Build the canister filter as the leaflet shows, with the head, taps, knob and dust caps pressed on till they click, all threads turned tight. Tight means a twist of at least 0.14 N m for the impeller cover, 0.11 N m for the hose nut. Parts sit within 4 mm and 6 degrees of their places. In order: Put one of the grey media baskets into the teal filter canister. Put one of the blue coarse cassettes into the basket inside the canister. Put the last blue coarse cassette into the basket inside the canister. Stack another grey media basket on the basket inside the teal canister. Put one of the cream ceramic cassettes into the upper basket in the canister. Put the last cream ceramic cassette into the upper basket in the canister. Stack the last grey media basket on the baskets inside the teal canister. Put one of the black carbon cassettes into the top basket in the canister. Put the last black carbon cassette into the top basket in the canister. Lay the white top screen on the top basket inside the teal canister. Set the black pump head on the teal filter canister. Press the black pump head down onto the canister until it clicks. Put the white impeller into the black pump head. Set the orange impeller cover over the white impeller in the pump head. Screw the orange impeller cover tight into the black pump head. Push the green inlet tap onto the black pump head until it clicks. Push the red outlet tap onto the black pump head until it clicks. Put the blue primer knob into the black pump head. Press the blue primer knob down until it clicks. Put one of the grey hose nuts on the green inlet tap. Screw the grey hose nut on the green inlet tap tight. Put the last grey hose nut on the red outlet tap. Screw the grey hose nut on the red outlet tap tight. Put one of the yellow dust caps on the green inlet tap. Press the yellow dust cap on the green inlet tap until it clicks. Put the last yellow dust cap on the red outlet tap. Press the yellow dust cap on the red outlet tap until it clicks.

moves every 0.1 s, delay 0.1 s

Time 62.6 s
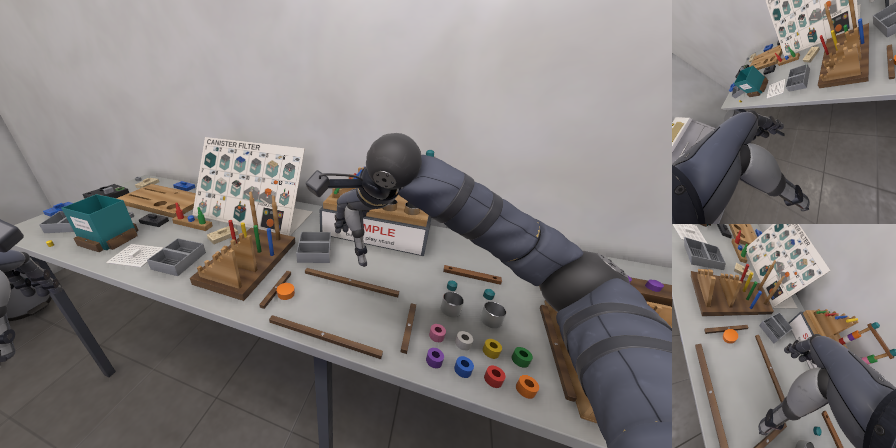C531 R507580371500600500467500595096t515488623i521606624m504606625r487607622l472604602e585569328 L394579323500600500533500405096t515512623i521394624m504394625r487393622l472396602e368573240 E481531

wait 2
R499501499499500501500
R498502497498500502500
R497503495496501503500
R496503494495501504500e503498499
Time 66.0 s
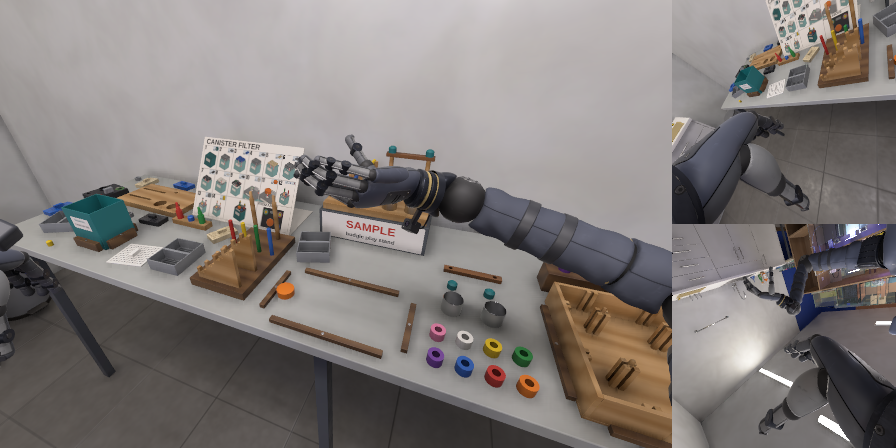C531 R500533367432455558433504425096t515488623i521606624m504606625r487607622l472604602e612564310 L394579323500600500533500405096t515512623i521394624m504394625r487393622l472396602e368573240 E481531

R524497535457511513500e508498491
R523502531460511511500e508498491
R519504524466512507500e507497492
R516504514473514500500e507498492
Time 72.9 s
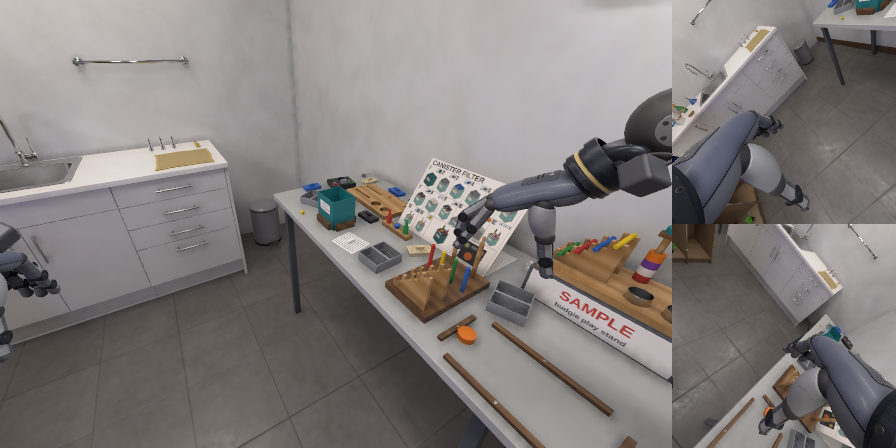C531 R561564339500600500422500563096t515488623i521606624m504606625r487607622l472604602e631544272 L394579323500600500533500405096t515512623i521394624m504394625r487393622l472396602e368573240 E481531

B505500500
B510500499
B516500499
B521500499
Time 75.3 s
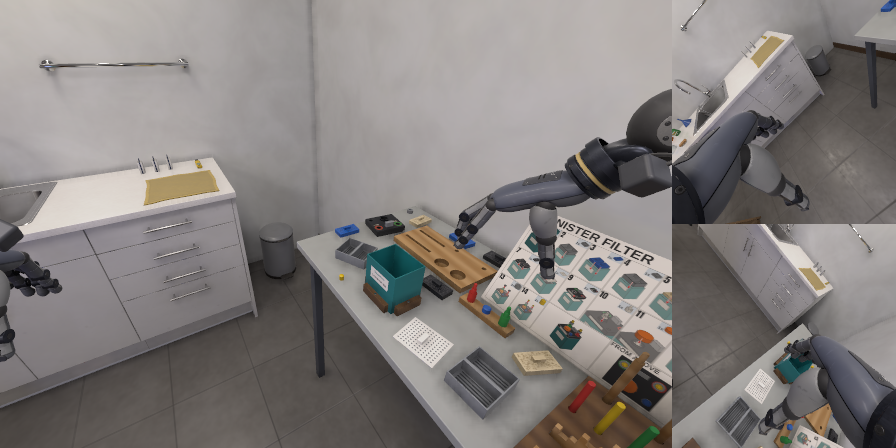C531 R561564339500600500423500564096t515488623i521606624m504606625r487607622l472604602e630544275 L394579323500600500533500405096t515512623i521394624m504394625r487393622l472396602e367573244 E481531

B571500500
B570500500
B568500500
B566500500
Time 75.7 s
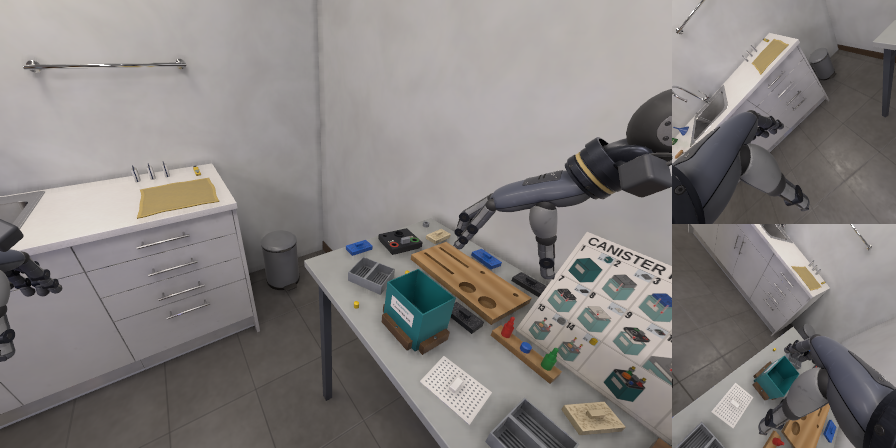C531 R561564339500600500423500564096t515488623i521606624m504606625r487607622l472604602e630544275 L394579323500600500533500405096t515512623i521394624m504394625r487393622l472396602e367573244 E481531

B563500501
B560500501
B557500500
B554500500
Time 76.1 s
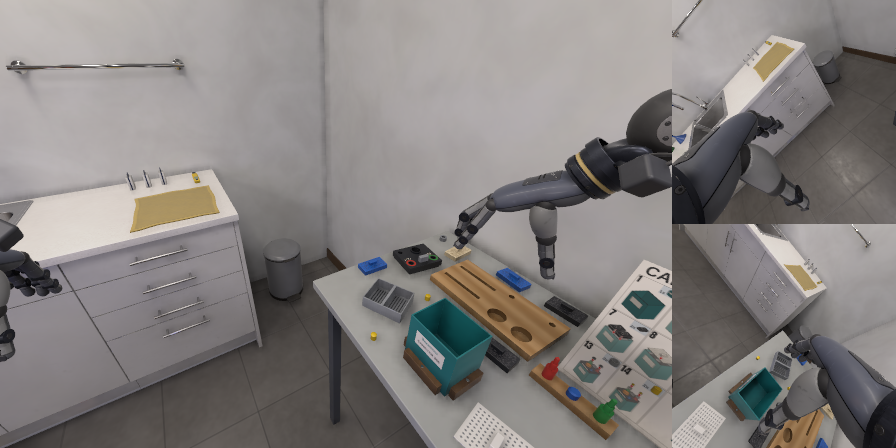C531 R561564339500600500423500564096t515488623i521606624m504606625r487607622l472604602e630544274 L394579323500600500533500405096t515512623i521394624m504394625r487393622l472396602e367573243 E481531

B550500500
B545500500
B541500500
B536500500
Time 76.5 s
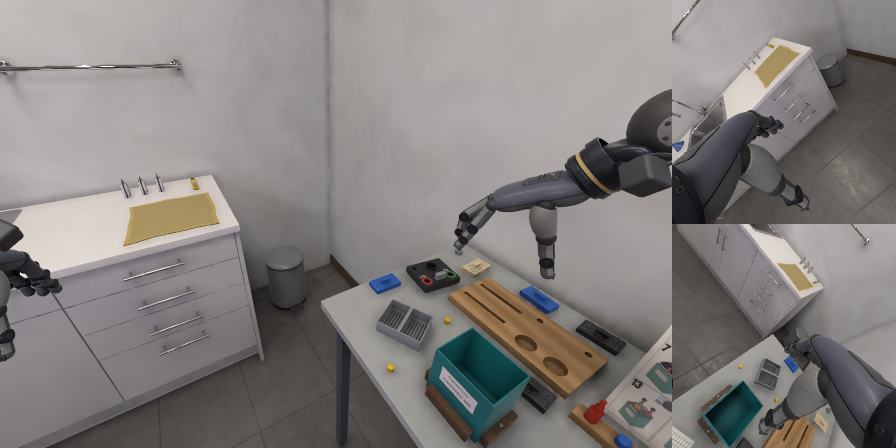C531 R561564339500600499423501564096t515488623i521606624m504606625r487607622l472604602e631544273 L394579323500600500533500405096t515512623i521394624m504394625r487393622l472396602e368573242 E481531

B532500500
B527500500
B522500500
B516500500
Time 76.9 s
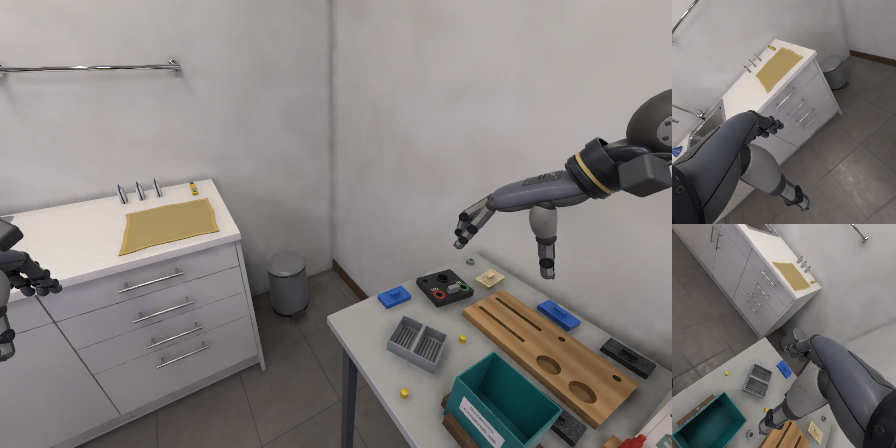C531 R561564339500600499423501564096t515488623i521606624m504606625r487607622l472604602e631544272 L394579323500600500533500405096t515512623i521394624m504394625r487393622l472396602e368573241 E481531

B511500500
B506500500
B501500498
B499500490
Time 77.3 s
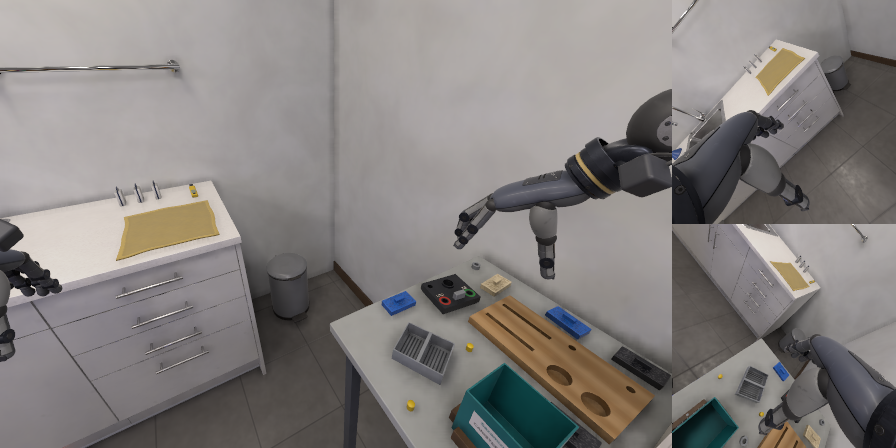C531 R561564339500600500423501564096t515488623i521606624m504606625r487607622l472604602e631544271 L394579323500600500533500405096t515512623i521394624m504394625r487393622l472396602e368573240 E481531

B500500479
B500500467
L502500502 B500500458
R502500500 B500500449
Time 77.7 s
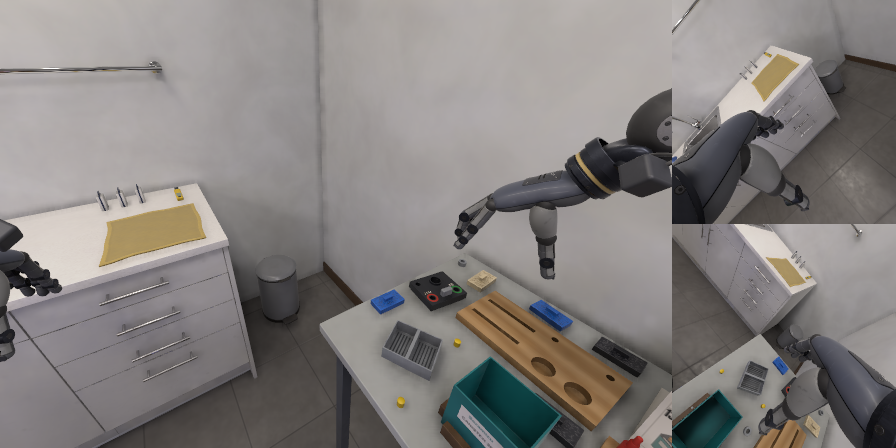C531 R561564339500600500423501564096t515488623i521606624m504606625r487607622l472604602e633544269 L394579323500600500533500405096t515512623i521394624m504394625r487393622l472396602e369573243 E481531

R502500499 B500500441
B500500434
L501500500 B500500429
B500500426
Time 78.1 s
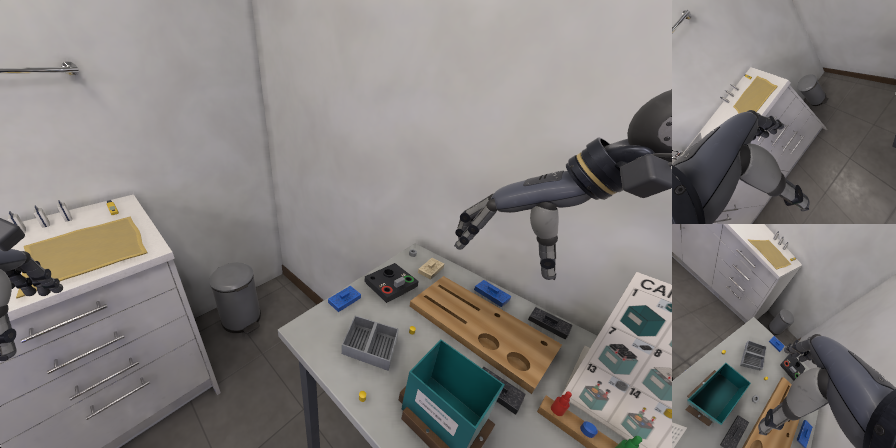C531 R561564339500600500423500564096t515488623i521606624m504606625r487607622l472604602e633543267 L394579323500600500533500405096t515512623i521394624m504394625r487393622l472396602e369573245 E481531

R501500500 B500500423
B500500421
B500500421
B500500424
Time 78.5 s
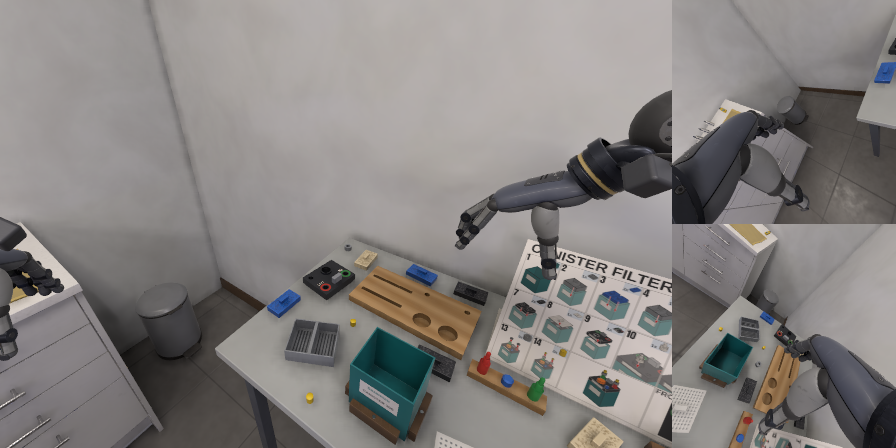C531 R561564339500600500423500564096t515488623i521606624m504606625r487607622l472604602e633543266 L394579323500600500533500405096t515512623i521394624m504394625r487393622l472396602e369573245 E481531

B500500428
B500500433
B500500439
B500500446
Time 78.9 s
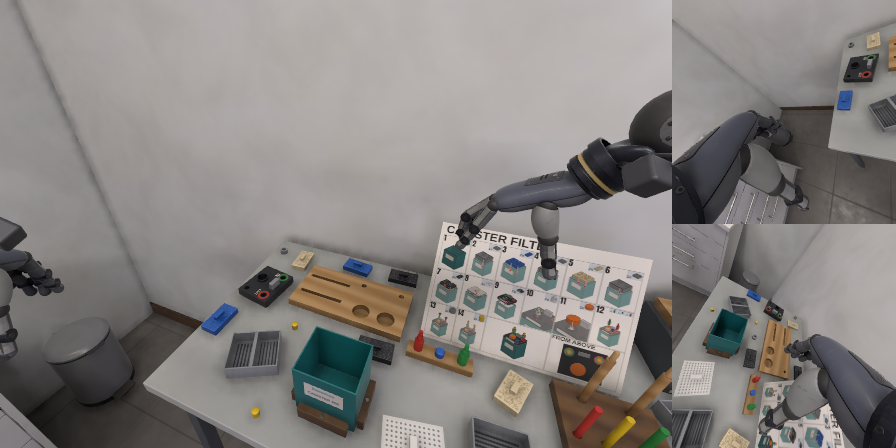C531 R561564339500600500423500564096t515488623i521606624m504606625r487607622l472604602e632543267 L394579323500600500533500405096t515512623i521394624m504394625r487393622l472396602e369573244 E481531

R499499500 B500500455
L499500499 B500500465
R498500500 B500500475
L498500499 B500500486
